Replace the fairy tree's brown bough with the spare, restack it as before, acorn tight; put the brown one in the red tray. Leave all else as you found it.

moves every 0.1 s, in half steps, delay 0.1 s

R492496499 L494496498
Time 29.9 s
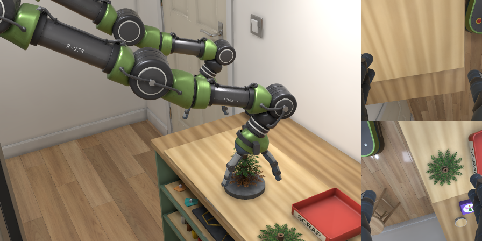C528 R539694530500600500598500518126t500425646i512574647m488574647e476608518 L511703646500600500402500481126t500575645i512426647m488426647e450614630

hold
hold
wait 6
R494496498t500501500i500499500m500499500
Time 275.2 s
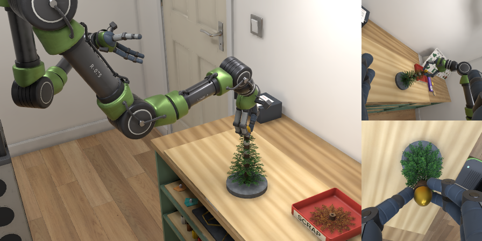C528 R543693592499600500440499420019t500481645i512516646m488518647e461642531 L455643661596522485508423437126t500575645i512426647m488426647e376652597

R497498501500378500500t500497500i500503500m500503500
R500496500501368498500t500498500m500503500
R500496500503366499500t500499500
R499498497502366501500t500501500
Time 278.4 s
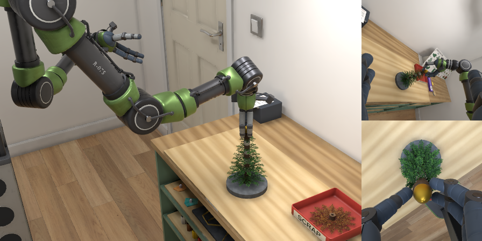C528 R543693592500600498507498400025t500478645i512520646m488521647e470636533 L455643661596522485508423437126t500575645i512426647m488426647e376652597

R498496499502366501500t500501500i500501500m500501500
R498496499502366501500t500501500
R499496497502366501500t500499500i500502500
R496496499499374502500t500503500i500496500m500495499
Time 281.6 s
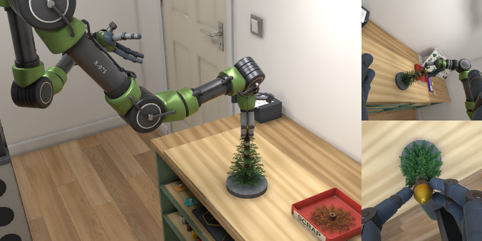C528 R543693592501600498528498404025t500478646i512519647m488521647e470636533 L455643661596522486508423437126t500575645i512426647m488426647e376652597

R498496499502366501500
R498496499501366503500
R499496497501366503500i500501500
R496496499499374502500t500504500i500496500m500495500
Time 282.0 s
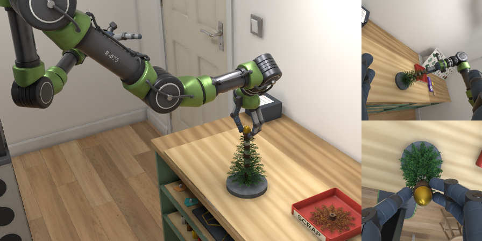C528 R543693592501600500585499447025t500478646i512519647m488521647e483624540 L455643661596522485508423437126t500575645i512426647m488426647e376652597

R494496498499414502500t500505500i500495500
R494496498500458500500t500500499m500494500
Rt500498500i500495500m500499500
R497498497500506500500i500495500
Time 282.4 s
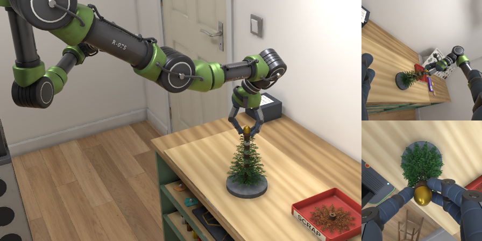C528 R543693592501600500598499482020t500479645i512515647m488518647e487618545 L455643661596522485508423437126t500575645i512426647m488426647e376652597

R498500499500546500500t500503499i500498499m500497498
R498500499500590500500t500507498i500496498m500494498
R498500499500620500500t500510497i500495497m500492497
R497498497502630501500i500495498m500492498
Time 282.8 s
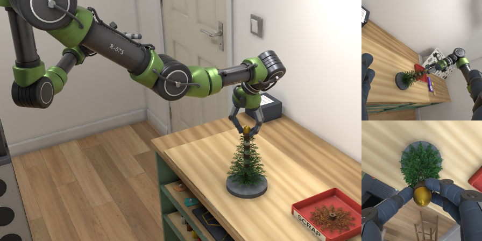C528 R543693593501600499575499434017t500482645i512514646m488518647e482625540 L455643661596522485508423437126t500575645i512426647m488426647e376652597

R497498497503632499500
R497498497503634499500
R496498499503634499500
R496498499503634499500
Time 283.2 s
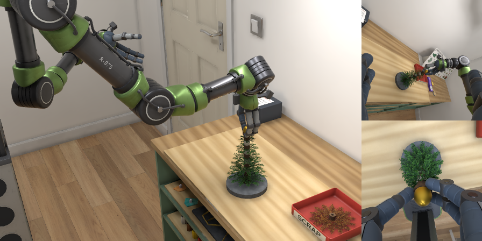C528 R543693592500600499514499401017t500482645i512514646m488517647e470637533 L455643661596522485508423437126t500575645i512426647m488426647e376652597

R496498499501634498500
R497498501501626498500
R497498501503588499500
R497498501503544497500
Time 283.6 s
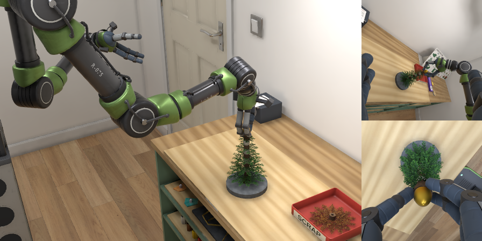C528 R543693592499600499443499418016t500482645i512514646m488517647e461642531 L455643661596522485508423437126t500575645i512426647m488426647e376652597

R497498501501514498500
hold
hold
hold
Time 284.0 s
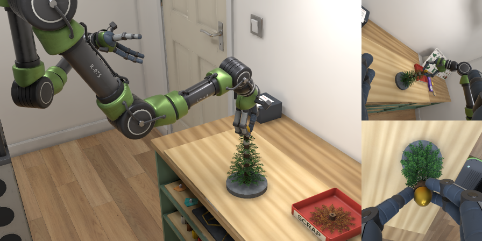C528 R543693592499600500438499422017t500482645i512514646m488517647e461642531 L455643661596522485508423437126t500575645i512426647m488426647e376652597

Rt500505498i500496499m500494498
R498498499500492500500t500502500i500499500m500498500
R496498499500454500500t500499500i500501500m500501500
R496500499498412499500t500498500i500502500m500502500
R497500501500380500500t500497500i500503500m500504500
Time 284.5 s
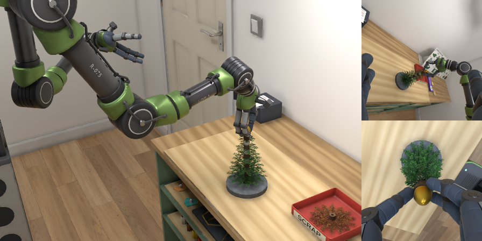C528 R543693592500600498467498406021t500479645i512517647m488518647e463641531 L455643661596522485508423437126t500575645i512426647m488426647e376652597

R499498502500368500500
R500496500502366501500
R500496500502366501500t500501500i500499499
R498496499502366501500
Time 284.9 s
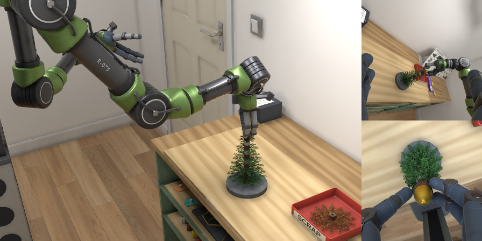C528 R543693592501600498538498407025t500478645i512519647m488521647e474634534 L455643661596522486508423437126t500575645i512426647m488426647e376652597

R498496499502366501500t500501500i500502500
R497496497501366503500
R496496499501374503500t500503500i500496500m500494499
R496496499501414503500t500504500
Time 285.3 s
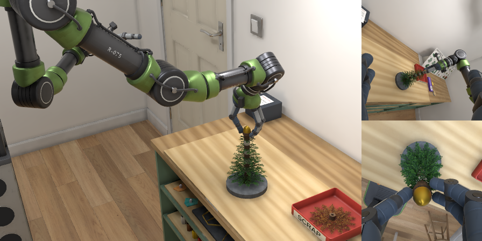C528 R543693592501600500593499464023t500479645i512519647m488521647e485621543 L455643661596522485508423437126t500575645i512426647m488426647e376652597

Rt500501500i500495500m500494499
R497498497500488500500t500499500i500495500m500499500
R497498497498506499500i500498500
R497498497498546499500t500504499m500497499
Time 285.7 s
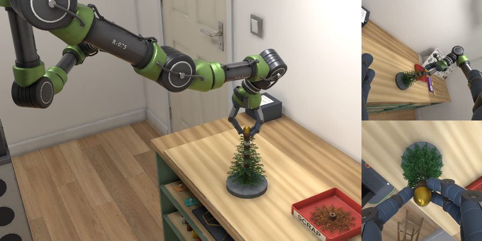C528 R543693593500600500598500481020t500479646i512515647m488518647e488617545 L455643661596522485508423437126t500575645i512426647m488426647e376652597

R497500497500590500500t500508498i500497498m500495498
R497500497501620498500i500496498m500494498
R497498497503630499500t500507498i500495498m500493498
R496498499502634501500t500507498
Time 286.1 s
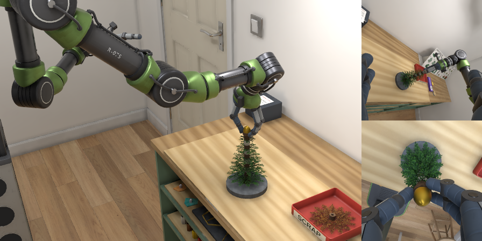C528 R543693593501600499569498427017t500482645i512514646m488518647e479629538 L455643661596522485508423437126t500575645i512426647m488426647e376652597

R496498499502634501500i500494498m500492498
R496498499502634501500t500507497
R496498499501634498500m500492497
R496498499501634498500
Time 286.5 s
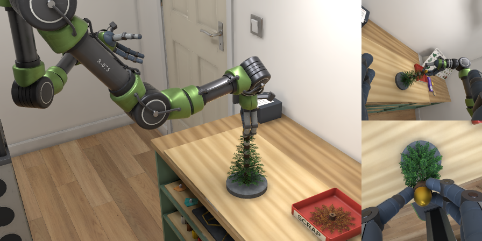C528 R543693592499600498493498400017t500482645i512514646m488518647e467638532 L455643661596522485508423437126t500575645i512426647m488426647e376652597

R497498501501626496500
R497496501503588497500
R499496504503546497500t500506499i500496499m500495499
R497498501t500502500i500499500m500498500
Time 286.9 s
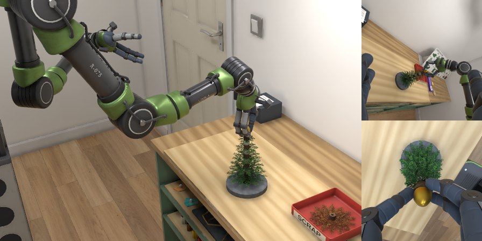C528 R543693592499600500439499421017t500481645i512514646m488518646e461642531 L455643661596522485508423437126t500575645i512426647m488426647e376652597

R497498501501498498500t500499500i500501500m500501500
R496498501500462500500t500498500i500502500m500502500
R496498501500422500500t500497500i500503500m500502500
R497498501500396500500m500502500
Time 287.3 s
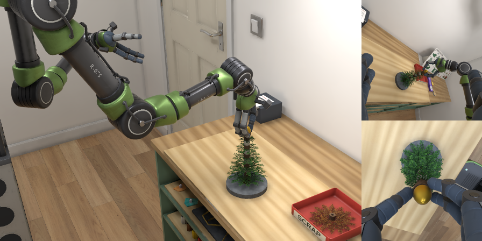C528 R543693592499600499455499411022t500479645i512518647m488519647e462641531 L455643661596522485508423437126t500575645i512426647m488426647e376652597

R500498500501386498500t500499499i500500499
R500498500502384501500t500501500
R500498500502384501500t500501500i500498499
R500496500502384501500t500501500i500498499
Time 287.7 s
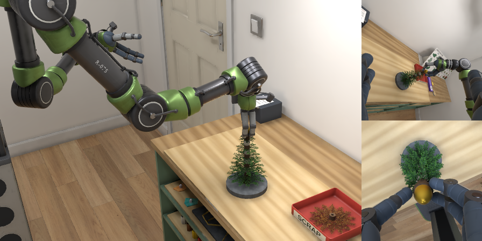C528 R543693592500600499524499403024t500479645i512518646m488521647e471636533 L455643661596522486508423437126t500575645i512426647m488426647e376652597

R498496499502384501500
R498496499500384500500
R496498499500392500500t500503501i500496501m500495500
R496496499500426500500i500497501
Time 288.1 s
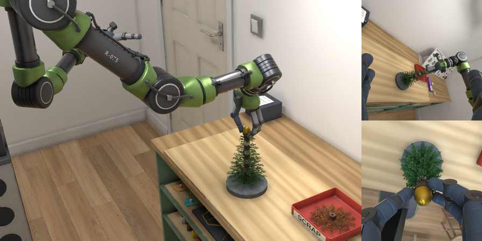C528 R543693593501600500581499442022t500480645i512517646m488520647e482626540 L455643661596522485508423437126t500575645i512426647m488426647e376652597

Rt500504501i500496501m500494500
R497498497499490502500t500501499i500499499m500498499
Rt500504498i500496498m500496498
R499498497500500500500t500507496i500494497m500493497
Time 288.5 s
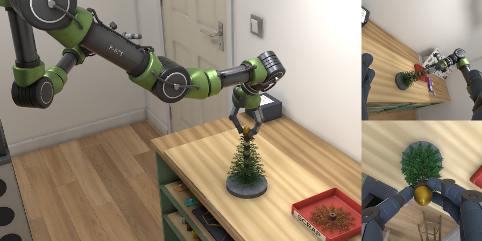C528 R543693592500600500590500456019t500481646i512516647m488518647e484623542 L455643661596522485508423437126t500575645i512426647m488426647e376652597

Rt500508496i500493497
Rt500508497i500493498m500493498
R497496497500506500500
R499498497500540500500
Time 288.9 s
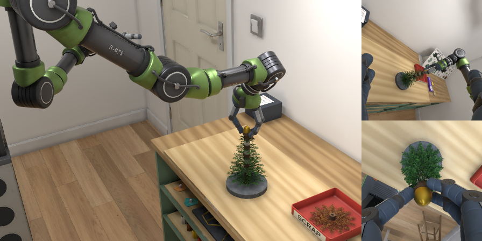C528 R543693593501600500589499455018t500482645i512515646m488518647e484623541 L455643661596522485508423437126t500575645i512426647m488426647e376652597

R499498497500576500500
R499498497500604500500
R497498497501612498500
R496498499503616499500
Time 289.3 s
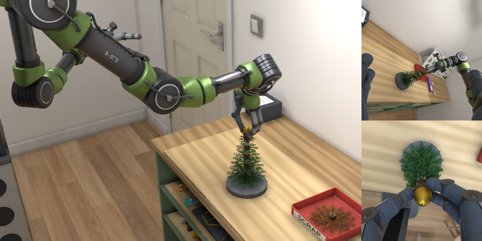C528 R543693593500600499553499415017t500482645i512515646m488518647e477631536 L455643661596522485508423437126t500575645i512426647m488426647e376652597

R496498499503616499500
R496498499502616501500
R496498499500614500500
R496498499501614498500
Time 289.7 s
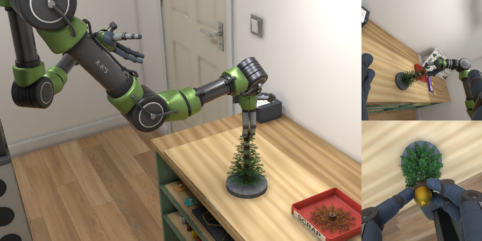C528 R543693592499600499476499403017t500482645i512515646m488518647e466639531 L455643661596522485508423437126t500575645i512426647m488426647e376652597

R497498501501608498500
R497498501501576498500
R497498501501538498500t500505499i500495498m500494498
Rt500502499i500498499m500498499
